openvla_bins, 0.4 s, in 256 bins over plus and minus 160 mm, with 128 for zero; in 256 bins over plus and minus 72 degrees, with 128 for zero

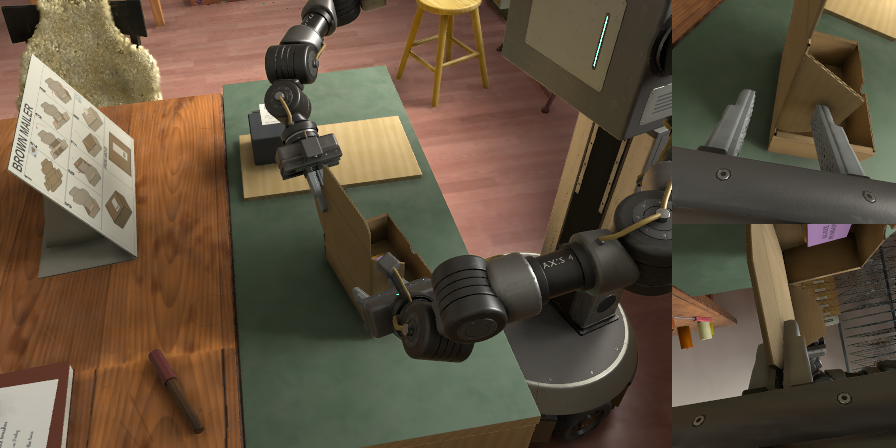R -17 -36 1135, 35 90 -25, 92 -29 25, 3. L 64 103 1005, -32 -17 93, 92 -29 26, 51. Base. Camera 1670, -4 -73 -69

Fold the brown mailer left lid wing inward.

128 128 128 128 128 128 1 122 113 144 128 129 129 84 128 128 128
